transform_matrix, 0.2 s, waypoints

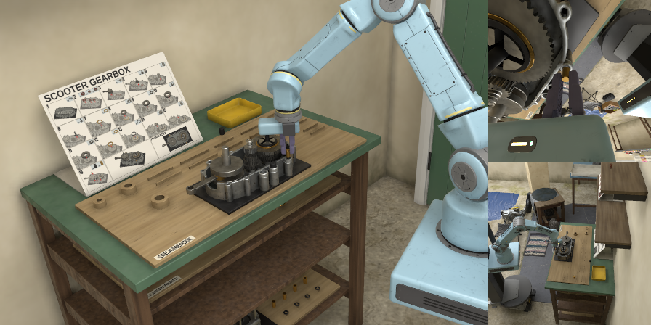R 550 -43 101, 0 0 -100, -87 -49 0, 10. Camera -102 1148 847, 48 -72 -50, -85 -52 -8
matrix: 0.486 -0.874 -0.004 0.550 -0.874 -0.486 -0.003 -0.043 0.000 0.005 -1.000 0.101; gripper: 0.010

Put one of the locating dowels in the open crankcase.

matrix: 0.486 -0.874 -0.003 0.550 -0.874 -0.486 -0.003 -0.043 0.001 0.004 -1.000 0.096; gripper: 0.007
